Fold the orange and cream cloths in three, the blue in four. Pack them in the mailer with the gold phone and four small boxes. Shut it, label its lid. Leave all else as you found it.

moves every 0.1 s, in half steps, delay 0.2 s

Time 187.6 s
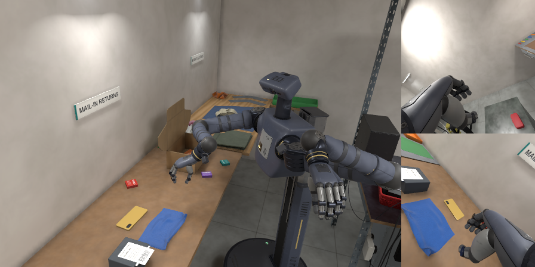C524 R483690537486599499401486496039t515520624i521574626m504574626r487575622l472576609e505657618 L582631411499591459511541591039t514480624i521426625m504426625r487426622l472424610e661628453

R487470536500496510500 L401526532510536498500
R487470538500496512500 L403524534510538500500
R487470538498498512500 L405524534510538500500
R487472536498498510500 L405524532510536500500
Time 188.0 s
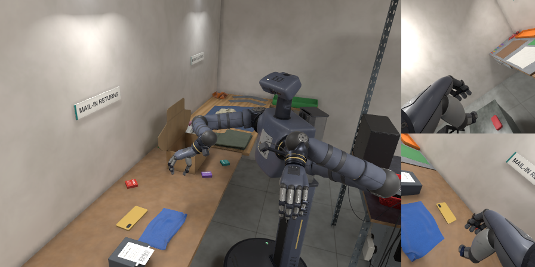C524 R479683545478598498403478493039t515520624i521574626m504574626r487575622l472576609e504655627 L560637418490594468537534587039t514480624i521426625m504426625r487426622l472424610e649630444

R485472536500496510500 L403526530510536498500
R487472536500496510500 L405526536510536498500t501504500i500496500m500496500r500496500l500496500
R493476538498498512500e505482544 L427522557508534498500
R499482540498498512500 L454516577506532496500t500504500
